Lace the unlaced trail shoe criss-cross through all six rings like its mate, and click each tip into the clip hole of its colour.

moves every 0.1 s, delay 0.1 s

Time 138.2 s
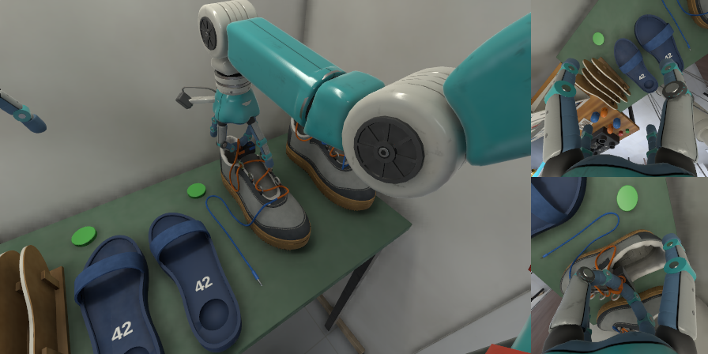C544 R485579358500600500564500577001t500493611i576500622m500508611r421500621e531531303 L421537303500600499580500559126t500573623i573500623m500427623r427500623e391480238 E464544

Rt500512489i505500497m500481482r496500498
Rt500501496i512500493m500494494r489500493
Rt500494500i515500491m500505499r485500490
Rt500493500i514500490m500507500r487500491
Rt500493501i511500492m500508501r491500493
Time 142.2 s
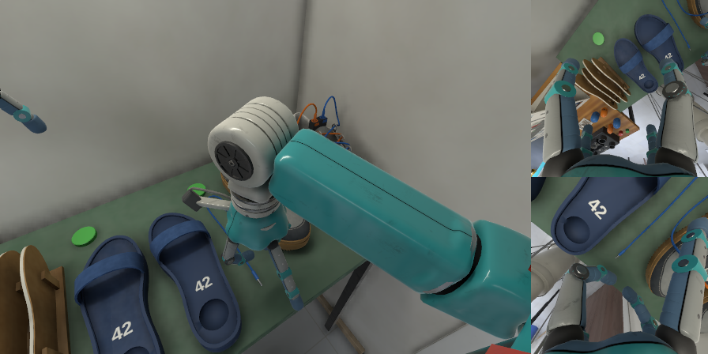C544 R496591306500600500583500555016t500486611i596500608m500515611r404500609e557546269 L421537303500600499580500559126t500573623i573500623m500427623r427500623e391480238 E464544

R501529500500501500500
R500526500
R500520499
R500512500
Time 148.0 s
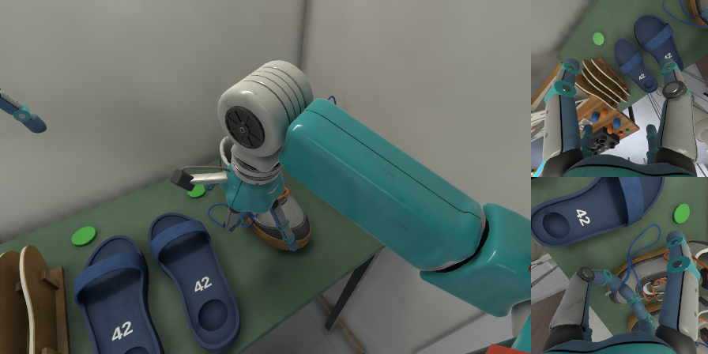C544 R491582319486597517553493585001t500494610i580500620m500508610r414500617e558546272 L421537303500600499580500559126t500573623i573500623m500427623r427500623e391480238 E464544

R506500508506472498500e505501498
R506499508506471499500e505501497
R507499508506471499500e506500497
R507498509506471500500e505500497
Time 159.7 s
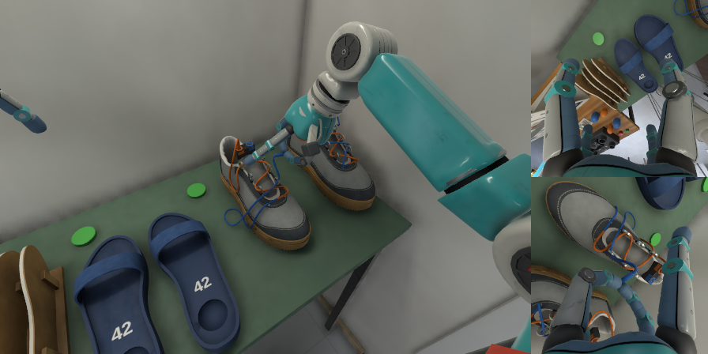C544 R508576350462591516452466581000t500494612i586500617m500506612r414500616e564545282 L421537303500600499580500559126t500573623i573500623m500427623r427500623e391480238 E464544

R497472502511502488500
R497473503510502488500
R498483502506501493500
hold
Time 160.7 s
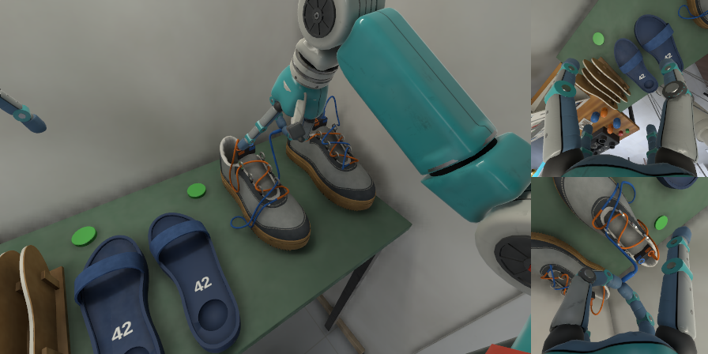C544 R507564352478593531448462576000t500494612i586500617m500506612r414500617e561544286 L421537303500600499580500559126t500573623i573500623m500427623r427500623e391480238 E464544

hold
R500499499500500499500
hold
hold
hold
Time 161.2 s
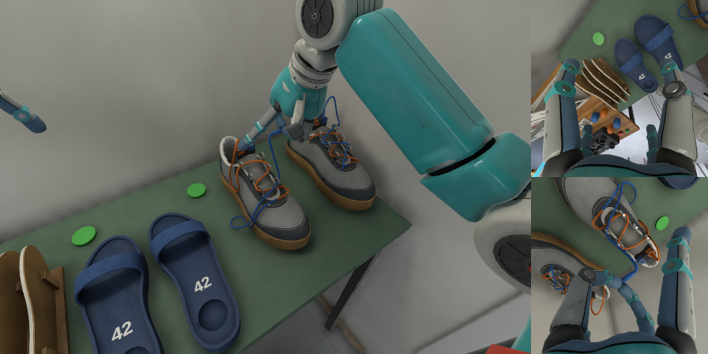C544 R506564352479593531447463576000t500494612i586500617m500506612r414500617e561544286 L421537303500600499580500559126t500573623i573500623m500427623r427500623e391480238 E464544

hold
R500486504502500501500
R500471510504500503500
R499461515506500505500
R499455517509500506500
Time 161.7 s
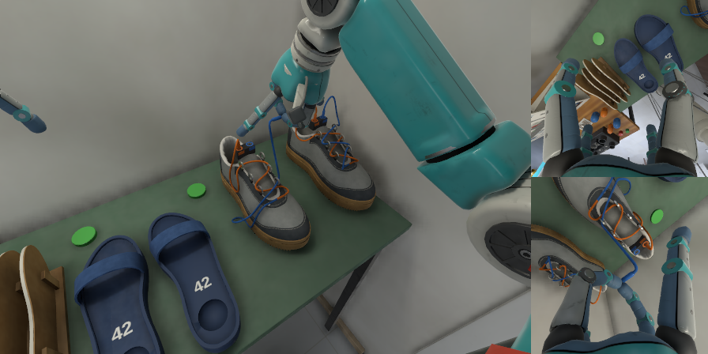C544 R506557355476591535448458575000t500494612i586500617m500506612r414500617e560544288 L421537303500600499580500559126t500573623i573500623m500427623r427500623e391480238 E464544

R499453518510500507500
R500452518510500507500
R500452518510500507500
R499452518510500507500
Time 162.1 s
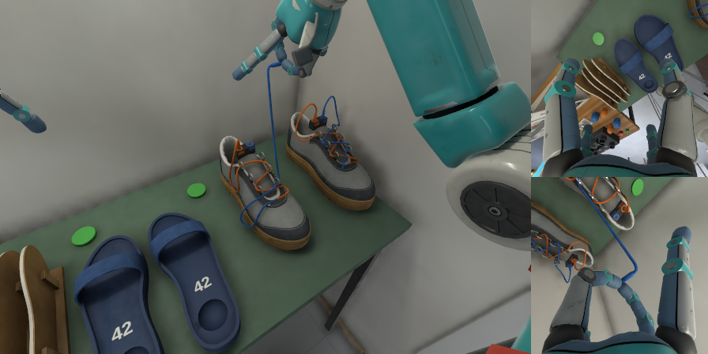C544 R505537364468582547453443568000t500494612i586500617m500506612r414500617e558541297 L421537303500600499580500559126t500573623i573500623m500427623r427500623e391480238 E464544

R499452519511500507500
R499454518511500507500
R499458516509500506500t500503497i505500497m500497498
R500463513508500505500
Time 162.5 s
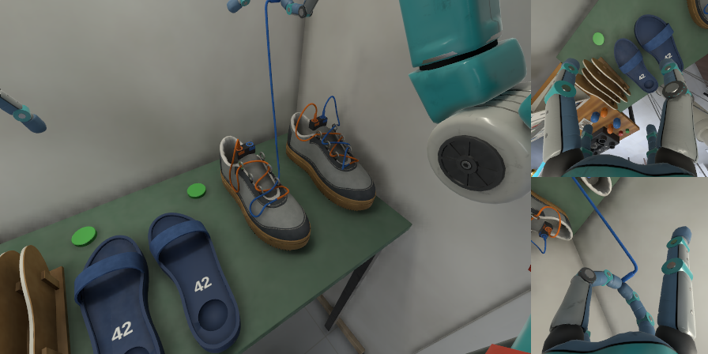C544 R504516372460570559460429558000t500494612i586500617m500506612r414500617e556536306 L421537303500600499580500559126t500573623i573500623m500427623r427500623e391480238 E464544

R500471510505500504500
R500477508503500502500
R500487505i499500500
R500495501
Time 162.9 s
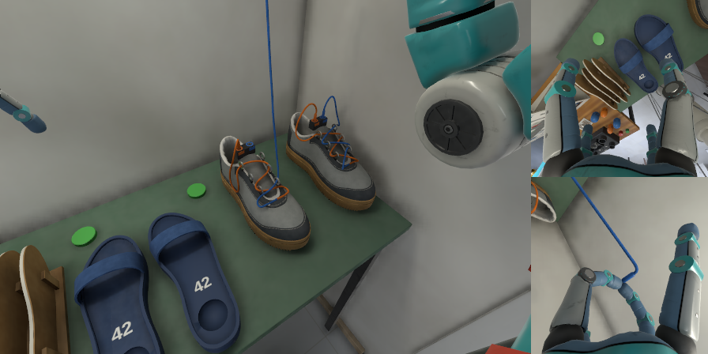C544 R504505377457564563463423553000t500495611i590500614m500506612r414500617e553531313 L421537303500600499580500559126t500573623i573500623m500427623r427500623e391480238 E464544

Ri498500502m500496497
Ri498500502
hold
Rt500502498i501500499
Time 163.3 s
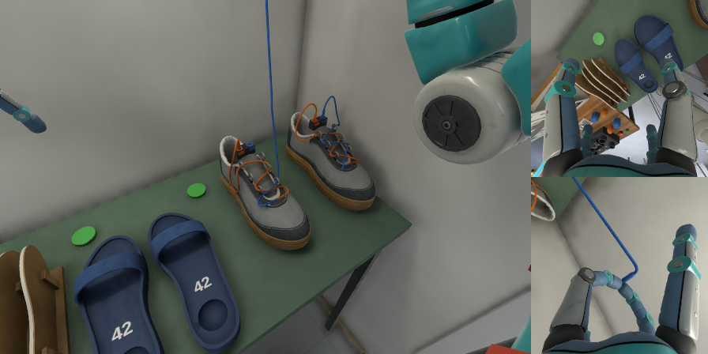C544 R504505377457564563463423553000t500495611i588500615m500506612r414500617e553531314 L421537303500600499580500559126t500573623i573500623m500427623r427500623e391480238 E464544

hold
hold
Ri499500500
hold
R501502499499501500500i497500502
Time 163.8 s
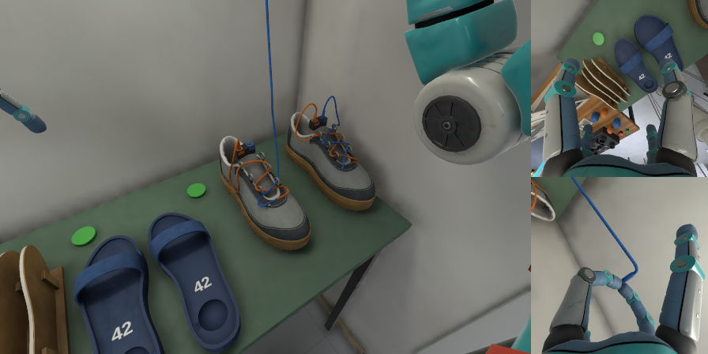C544 R504505377457564563463423553000t500494611i588500615m500506612r414500617e553531314 L421537303500600499580500559126t500573623i573500623m500427623r427500623e391480238 E464544

R503509498497504499500
R504518496494508499500e507505494
R506527494492511498500e513505494
R509534492490515498500e515506493
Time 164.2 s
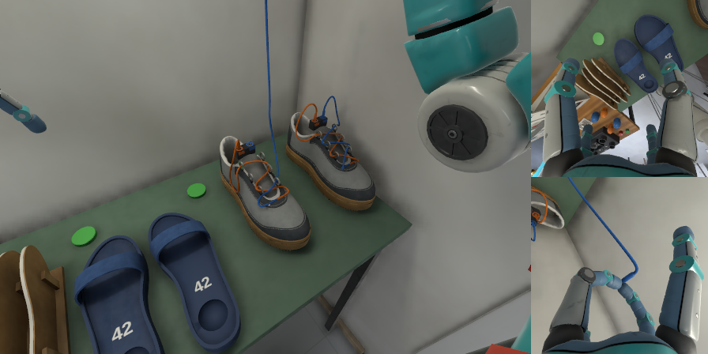C544 R505511376463569562467427560000t500494611i586500616m500506612r414500617e554532312 L421537303500600499580500559126t500573623i573500623m500427623r427500623e391480238 E464544

R511540489487519498500e514507492
R512544486484523499500e513506491
R514548484483526500500e512506489
R516550481482528502500e512508486
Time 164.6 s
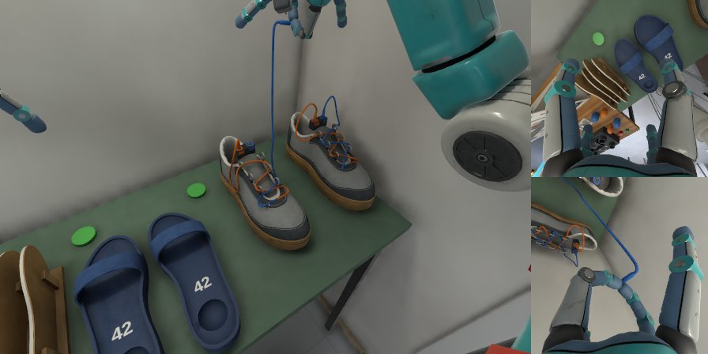C544 R510530371482582555487443581000t500494611i586500616m500506612r414500617e560535309 L421537303500600499580500559126t500573623i573500623m500427623r427500623e391480238 E464544

R518550478481530505500e511510483
R520549475481532507500e512511479
R520548473483533509500e515511475
R521547471485533511500e518512470
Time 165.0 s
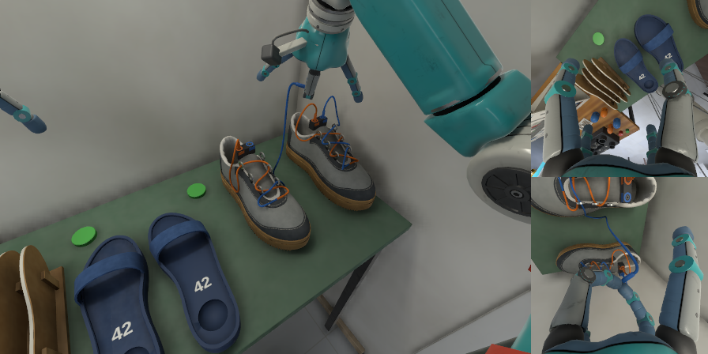C544 R519552361497594535531468589000t500494611i586500616m500506612r414500617e565539302 L421537303500600499580500559126t500573623i573500623m500427623r427500623e391480238 E464544

R521542471487530512500e520511467
R521537471489528512500e521509465
R518530474492524510500e519506467
R514524478495519508500e516504472
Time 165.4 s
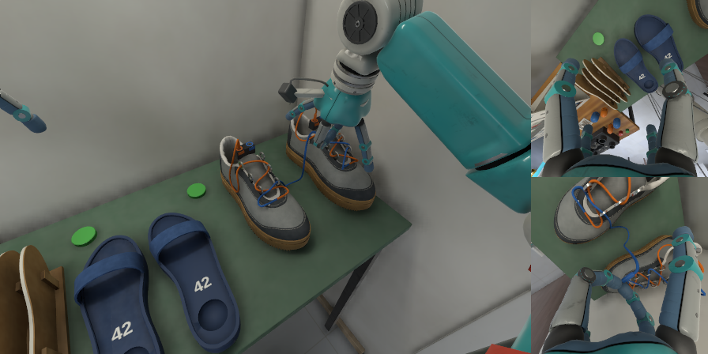C544 R527571348492598520570491571000t500494611i586500616m500506612r414500617e574543288 L421537303500600499580500559126t500573623i573500623m500427623r427500623e391480238 E464544

R510516484497513506500e513502479
R507509490498508504500e508501486
R504503495499504502500e503500494
hold
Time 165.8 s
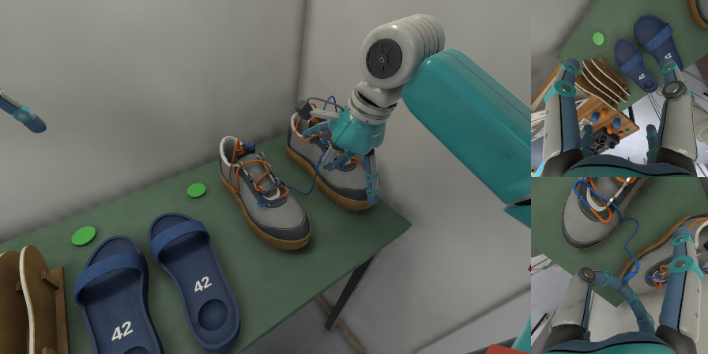C544 R531577342488598517582500557000t500494611i586500616m500506612r414500617e579544278 L421537303500600499580500559126t500573623i573500623m500427623r427500623e391480238 E464544

R500499500
R500499500
hold
hold
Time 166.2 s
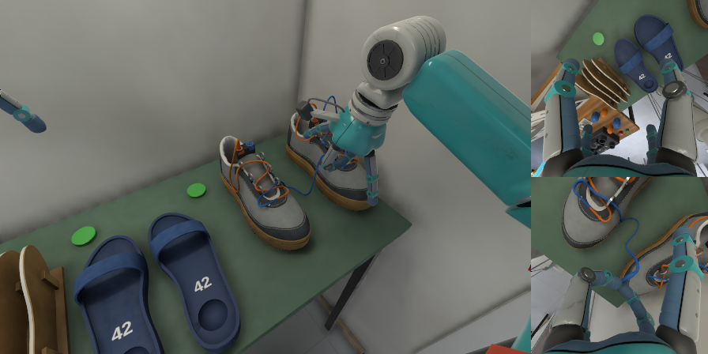C544 R531577342488598517582500557000t500494611i586500616m500506612r414500617e580544278 L421537303500600499580500559126t500573623i573500623m500427623r427500623e391480238 E464544

R500506498498500499500
R500518497496500497500
R499530495494500495500
R500539492491500494500t500502500m500495497
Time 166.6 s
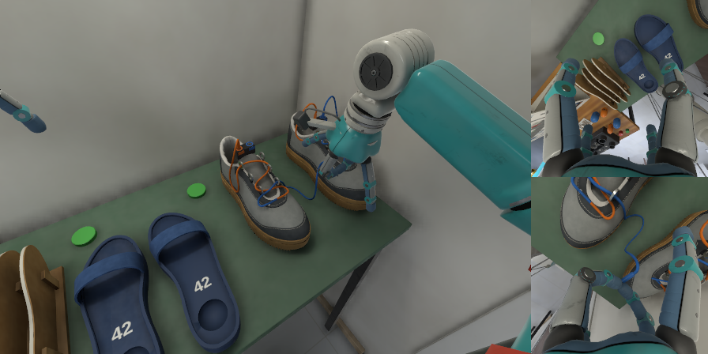C544 R531583341491599513582500557000t500494611i586500616m500506612r414500617e579544278 L421537303500600499580500559126t500573623i573500623m500427623r427500623e391480238 E464544

R502543489491500494500
R504544487493500495500
R506539485495500497500
R508533484t500503497
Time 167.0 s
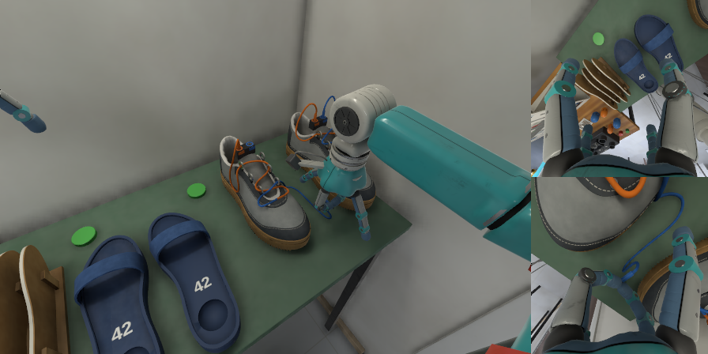C544 R532602336499600501582500557000t500494612i586500616m500506612r414500617e575545278 L421537303500600499580500559126t500573623i573500623m500427623r427500623e391480238 E464544

R509525485
R508518487
R506512490e506499494
R504506494
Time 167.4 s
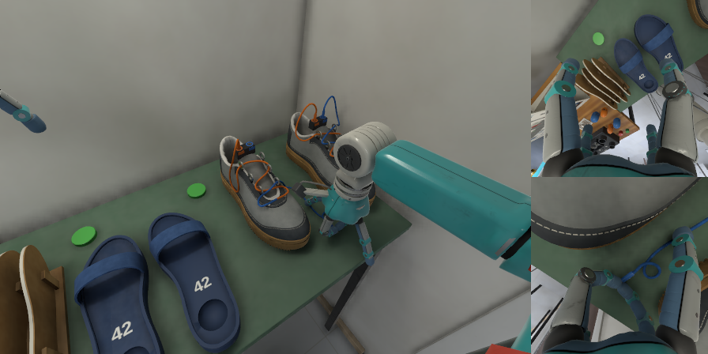C544 R536613330500600500582500557000t500494612i586500616m500506612r414500617e577545273 L421537303500600499580500559126t500573623i573500623m500427623r427500623e391480238 E464544

R504503496
R503502496
R502501497
R501500498
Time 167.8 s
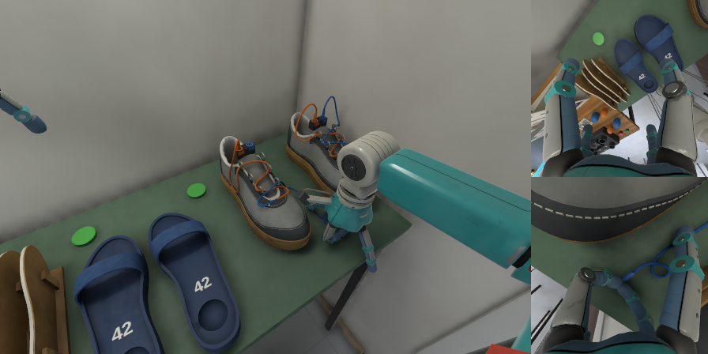C544 R537615329500600500582500557000t500494612i587500615m500506612r414500617e578545271 L421537303500600499580500559126t500573623i573500623m500427623r427500623e391480238 E464544

R501500499t500502498i499500500m500497497r499500499
Rt500498499i504500497m500502499r495500496
Rt500493499m500507499r491500493
Rt500492500i505500497m500508500r491500493
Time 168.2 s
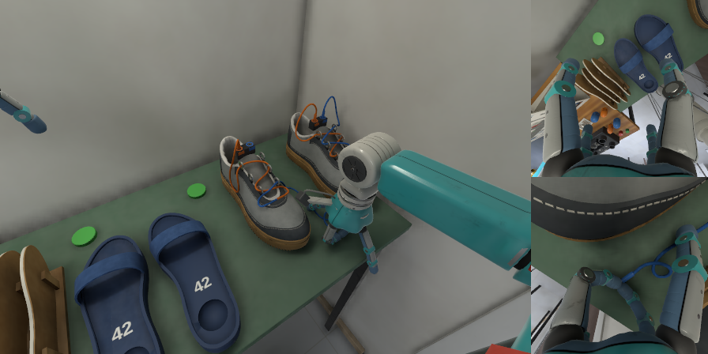C544 R537615328500600500582500557000t500493611i589500614m500506611r412500615e578545271 L421537303500600499580500559126t500573623i573500623m500427623r427500623e391480238 E464544

Ri506500495
hold
hold
Ri502500498
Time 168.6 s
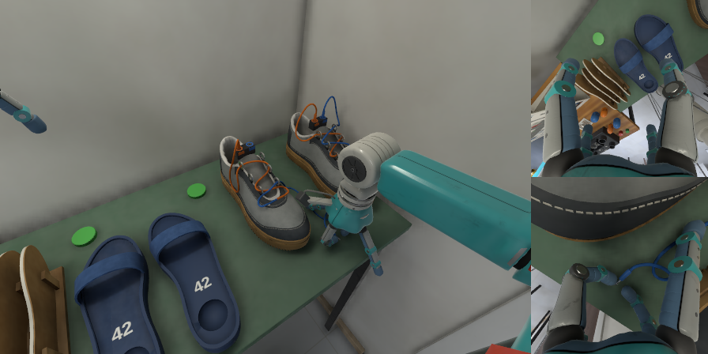C544 R537615328500600500582500557014t500486611i593500611m500514611r404500609e578545271 L421537303500600499580500559126t500573623i573500623m500427623r427500623e391480238 E464544

Ri502500498
Ri502500498
hold
Ri502500498
